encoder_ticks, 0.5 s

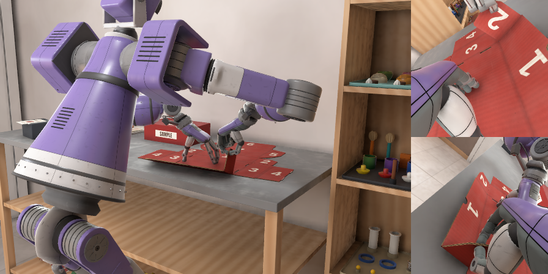R joints 88 58 -78 112 98 -56 -47, 417 -129 73, 3 0 -100, -1 100 0, 0, tips 17 36 106, 20 50 107, 6 45 63, -10 43 55. L joints 68 36 -58 98 69 -59 -25, 485 41 15, 3 -2 -100, -33 94 -3, 96, tips 14 13 122, 21 -106 124, 2 -108 125, -13 -107 122. Torso joints 439. Base. Camera -741 -844 433, 80 56 -21, 58 -82 1
3047,2712,1162,3318,3160,1412,1511,0,17,36,106,20,50,107,6,45,63,-10,43,55,2824,2453,1391,3158,2828,1381,1763,96,14,13,122,21,-106,124,2,-108,125,-13,-107,122,439,0,0,2048

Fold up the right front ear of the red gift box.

3079,2567,1178,3057,3270,1267,1433,0,21,59,90,25,30,90,6,45,63,-10,43,55,2808,2451,1389,3139,2839,1401,1736,90,17,8,123,21,-106,124,5,-103,127,-13,-107,122,438,0,0,2048
